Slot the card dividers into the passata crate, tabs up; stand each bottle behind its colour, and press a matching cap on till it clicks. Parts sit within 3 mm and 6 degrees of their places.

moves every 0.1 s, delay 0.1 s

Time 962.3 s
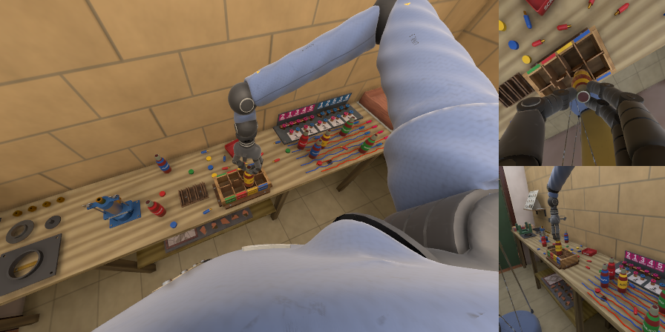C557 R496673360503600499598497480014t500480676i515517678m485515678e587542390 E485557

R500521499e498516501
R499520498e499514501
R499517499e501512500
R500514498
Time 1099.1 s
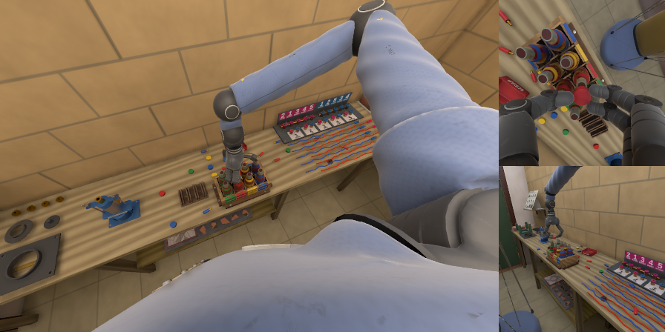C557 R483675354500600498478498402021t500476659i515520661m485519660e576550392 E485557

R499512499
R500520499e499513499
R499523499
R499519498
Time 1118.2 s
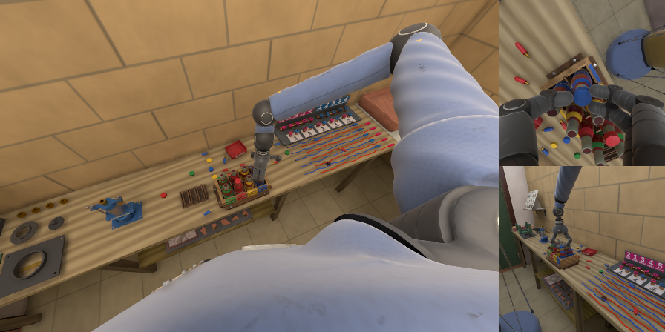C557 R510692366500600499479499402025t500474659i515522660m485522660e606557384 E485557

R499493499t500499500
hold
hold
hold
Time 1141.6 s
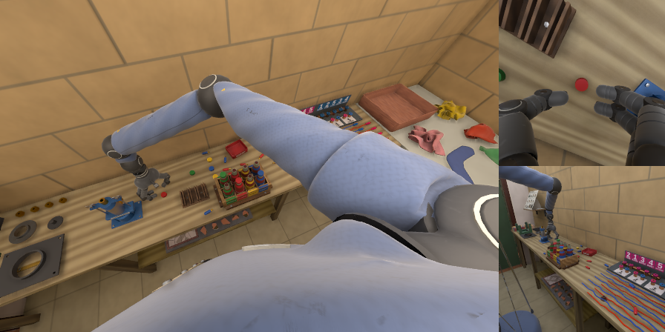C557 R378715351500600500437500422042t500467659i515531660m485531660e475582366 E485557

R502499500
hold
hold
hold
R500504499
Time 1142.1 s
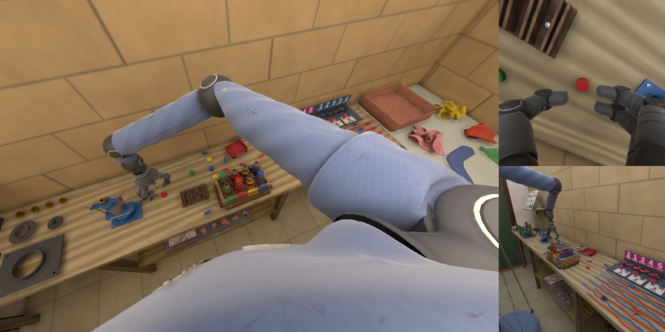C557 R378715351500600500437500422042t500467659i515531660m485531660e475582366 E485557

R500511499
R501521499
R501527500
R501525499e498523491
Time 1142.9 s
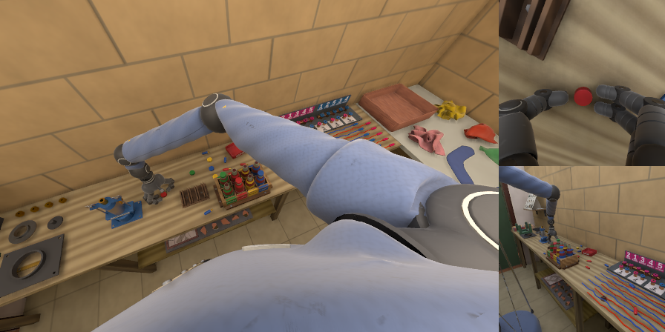C557 R379730351500600499437500422042t500467659i515531660m485531660e475594361 E485557

R500500499
hold
hold
Rt500506500i500495500m500495500
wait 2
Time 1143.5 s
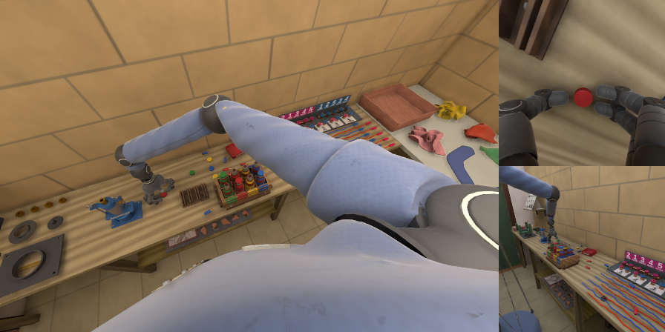C557 R378730351500600500437500422040t500468659i515530660m485530660e475595361 E485557

Rt500503500i500495500m500496500
Ri500496500m500496500
Rt500502500i500496500m500496500
Rt500503500i500495500m500496500
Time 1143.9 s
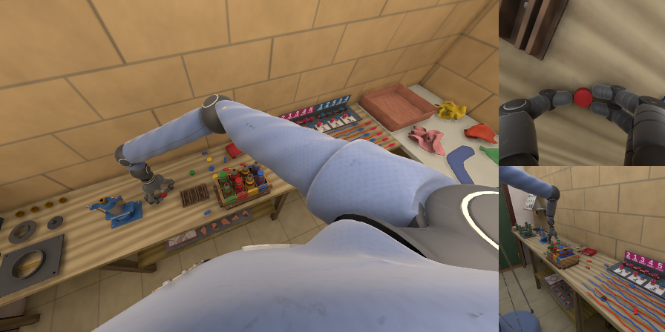C557 R378730351500600500437500422028t500474659i515524660m485525660e475595361 E485557

Rt500503500m500496500
Rt500504500i500496500m500496500
Rt500499499i500500501m500501500
Rt500502498i500499499m500499499
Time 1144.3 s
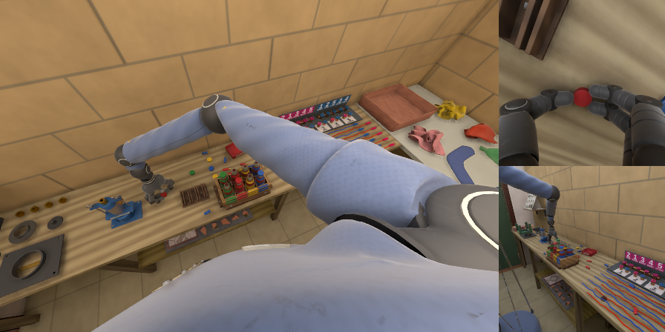C557 R378730351500600500437500422023t500476659i515520660m485521660e475595361 E485557

Rt500504497i500497498m500497498
Rt500505497i500496497m500496498
Rt500505498i500496498
Rt500505499i500495498m500495499
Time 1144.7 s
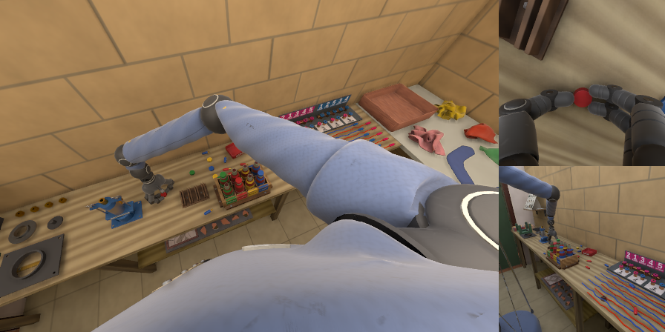C557 R378730351500600500437500422022t500477657i515520659m485521659e475595361 E485557

hold
hold
R501493499m500495498
R501485499
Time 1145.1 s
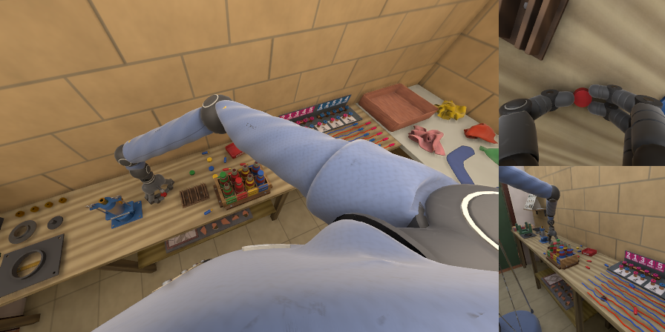C557 R378730351500600500437500422021t500477658i515520660m485521660e475595361 E485557

R500472499500502500500
R502461499500505500500
R509454501500509500500
R520455502500512499500
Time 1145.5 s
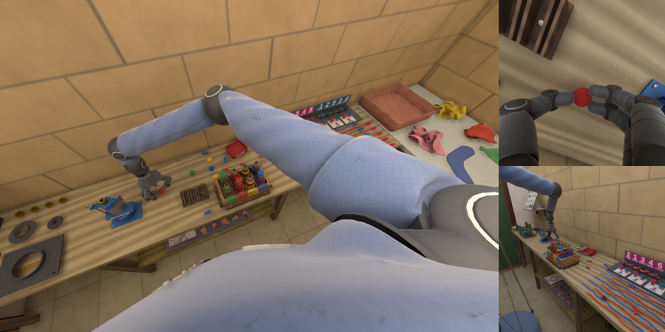C557 R379717351500600500433500426021t500477658i515520660m485521660e478589365 E485557

R535462505500515499500e534483525
R546471507499517500500e542478529
R551476508499518500500e544476528
R551478507499519500500e545479525
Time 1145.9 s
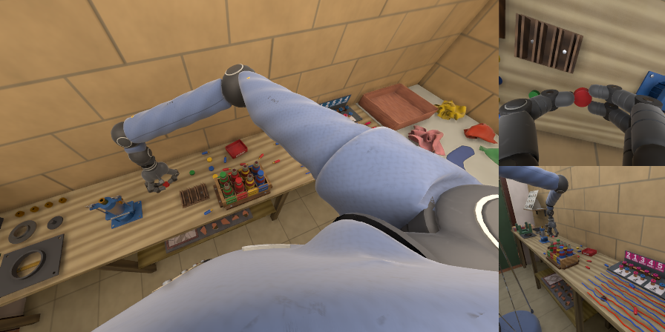C557 R394702354499600500418500443021t500477658i515520660m485521660e492580376 E485557

R549479506499520500500e541473522
R548480506499520499500e541475519
R546480506499519499500e544485516
R545481506499519499500e545488514
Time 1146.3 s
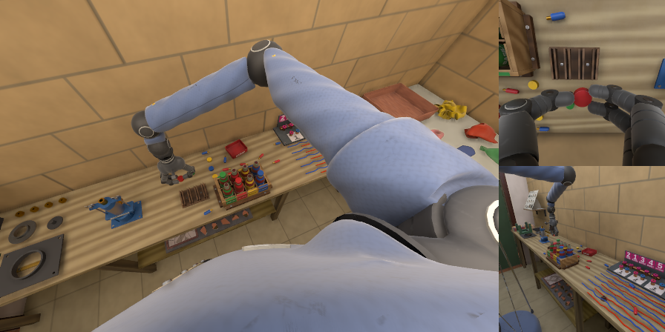C557 R415693357499600501405499468021t500477658i515520660m485521660e510569386 E485557

R546481507499519499500e541474513
R546480506499519499500e541474511
R546480506499519499500e546483509
R548482506499519500500e551490507
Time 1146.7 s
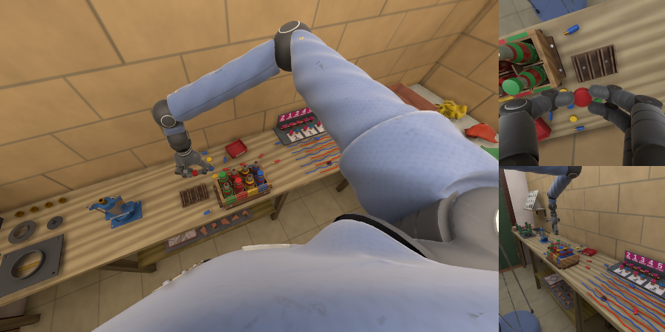C557 R434685360499600500400499496021t500477658i515520660m485521660e528560392 E485557

R551486507500519500500e554493505
R553490508500519499500t500504499m500494497e557497503
R554494508499517499500e557499500
R553496507499515499500e558498498
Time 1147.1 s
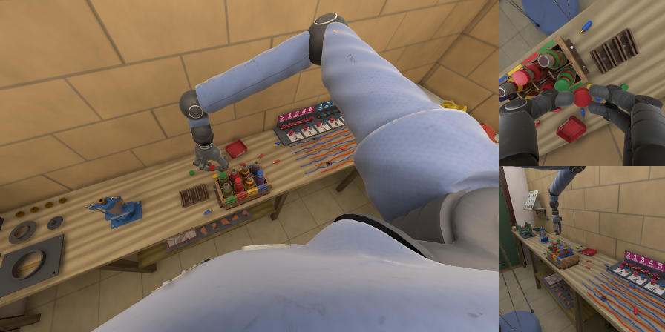C557 R456680364498600501403498524021t500477658i515520660m485521660e551556394 E485557

R546496506500512499500e549499496
R537498505500509499500e541499495
R525499503500506499500e528499496
R515499501500504499500e518500497
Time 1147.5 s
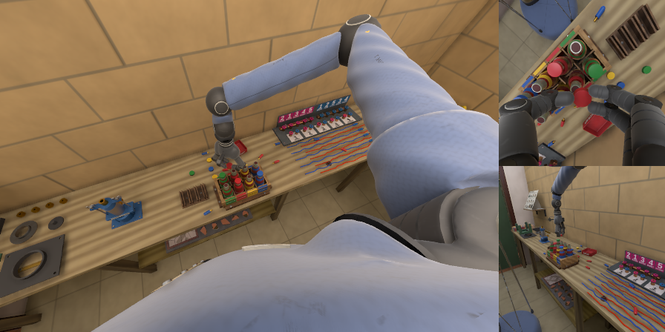C557 R474681368498600500408498540021t500476658i515519660m485521660e571557393 E485557

R506499499e510501499
Re505499499
hold
hold
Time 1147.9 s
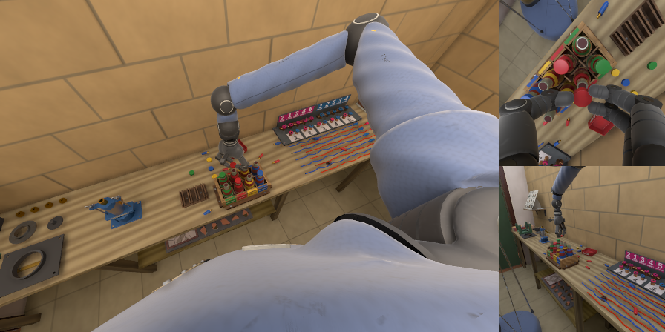C557 R477680368499600500409499542021t500476658i515519660m485521660e576556392 E485557

hold
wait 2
R499499499
R498499499
hold
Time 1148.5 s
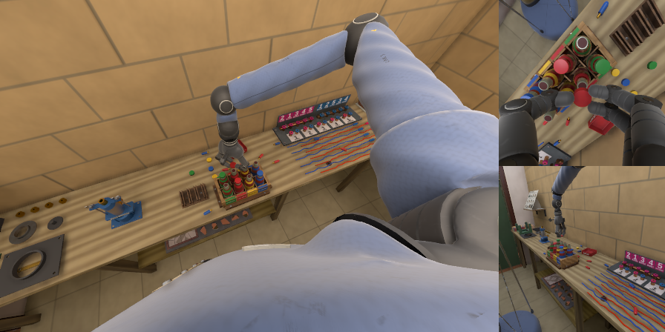C557 R477680368499600500409499542021t500476658i515519660m485521660e576556392 E485557

hold
hold
R499505498
R498512498
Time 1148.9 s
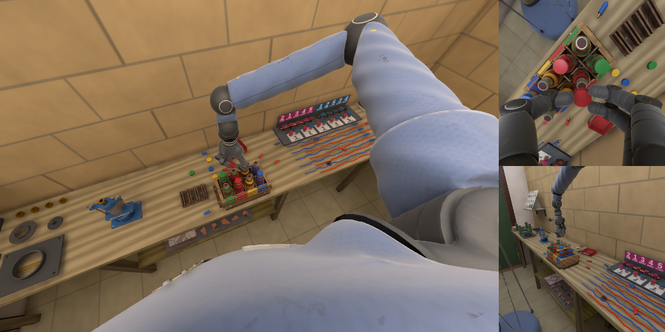C557 R477680368499600500409499542021t500476658i515519660m485521660e575556392 E485557

R499520498
R499523498501500501500
R499519498
R499512499e501507499
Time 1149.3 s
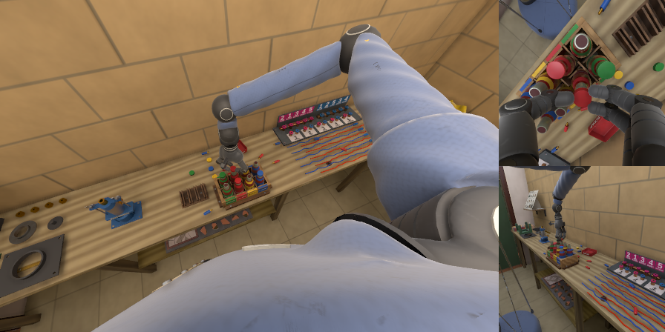C557 R477689367499600501409499542021t500476658i515519660m485521660e575562392 E485557

R499507499
R499505498
R500503498
hold
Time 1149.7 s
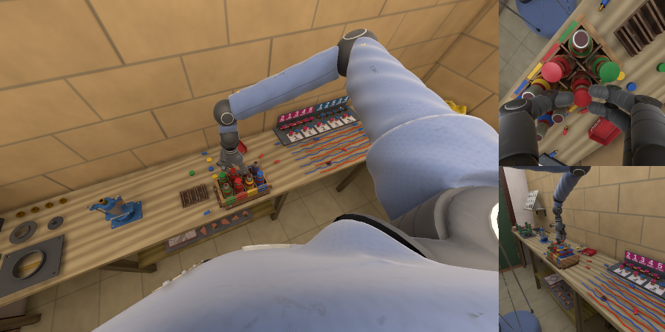C557 R477693368498600501409498542021t500476658i515519660m485521660e574564392 E485557

hold
hold
R499499499t500502499i500498499m500497498
R499498499t500499500i500499500m500499500
R499496498t500498500i500502500m500502500
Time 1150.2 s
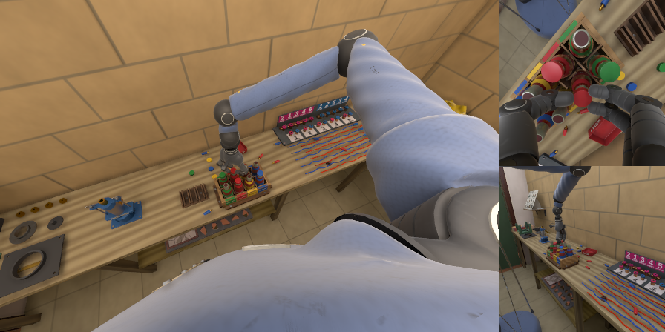C557 R477693368498600501409498542022t500476658i515519659m485521660e574564392 E485557

R499493498t500497500i500503500m500503500
R499491499t500497500i500505500m500505500
R499491499
Rt500499500i500504500
